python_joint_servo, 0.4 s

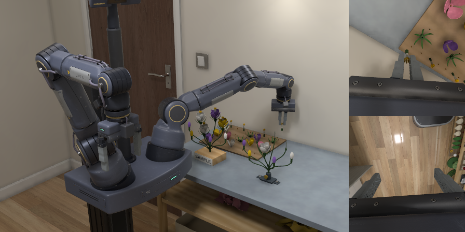R joints 23 -2 18 92 -19 89 -5, 359 -336 416, 0 0 -100, 0 100 0, 110. L joints 56 56 -49 40 32 68 37, 227 812 117, -7 12 -99, -86 -51 0, 11. Torso joints 575. Base. Camera 1239 -1062 973, -63 68 -36, 74 67 -4
right.servo_j([0.400, -0.043, 0.314, 1.600, -0.334, 1.553, -0.083])
right.gripper.move(0.110)
left.servo_j([0.983, 0.976, -0.847, 0.700, 0.561, 1.184, 0.645])
left.gripper.move(0.011)
torso.move(0.575)
base.move(0.000, 0.000, 0.000)

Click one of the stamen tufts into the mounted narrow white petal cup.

right.servo_j([0.400, -0.044, 0.314, 1.601, -0.334, 1.552, -0.083])
left.servo_j([0.709, 0.773, -0.928, 0.968, 0.454, 1.181, 0.709])
left.gripper.move(0.007)
